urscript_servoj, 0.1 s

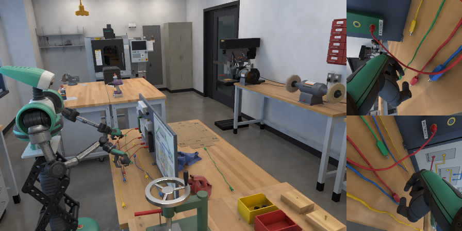R joints 8 14 -30 107 -31 -85 22, 458 -206 35, 2 -55 -84, 100 -6 6, 7, tips 18 31 106, 18 63 108, 6 43 74, -10 40 66, -22 40 60. L joints 30 49 -59 108 -4 -85 45, 466 301 37, 4 62 -78, -100 -1 -6, 7, tips 18 -31 107, 18 -63 108, 6 -43 74, -10 -40 66, -22 -39 59. Torso joints 382. Base. Camera 374 -1691 854, 27 91 -31, 96 -29 -4
servoj([0.1327, 0.2438, -0.5217, 1.8591, -0.5479, -1.4880, 0.3858]) # right
rq_move(237) # right
set_thumb([0.018, 0.031, 0.106]) # right
set_index([0.018, 0.063, 0.108]) # right
set_middle([0.006, 0.043, 0.074]) # right
set_ring([-0.010, 0.040, 0.066]) # right
set_little([-0.022, 0.040, 0.060]) # right
servoj([0.5277, 0.8614, -1.0301, 1.8888, -0.0776, -1.4867, 0.7908]) # left
rq_move(236) # left
set_thumb([0.018, -0.031, 0.107]) # left
set_index([0.018, -0.063, 0.108]) # left
set_middle([0.006, -0.043, 0.074]) # left
set_ring([-0.010, -0.040, 0.066]) # left
set_little([-0.022, -0.039, 0.059]) # left
set_torso([0.382])
set_base([0.000, 0.000, 0.0000])

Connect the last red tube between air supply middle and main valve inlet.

servoj([0.1340, 0.2383, -0.5254, 1.8076, -0.5549, -1.4487, 0.4119]) # right
rq_move(236) # right
set_index([0.018, 0.062, 0.107]) # right
set_middle([0.006, 0.044, 0.073]) # right
servoj([0.5168, 0.8286, -1.0457, 1.8431, -0.1077, -1.4669, 0.8082]) # left
set_thumb([0.018, -0.031, 0.106]) # left
set_middle([0.006, -0.044, 0.074]) # left
set_ring([-0.010, -0.041, 0.066]) # left
set_little([-0.021, -0.039, 0.059]) # left
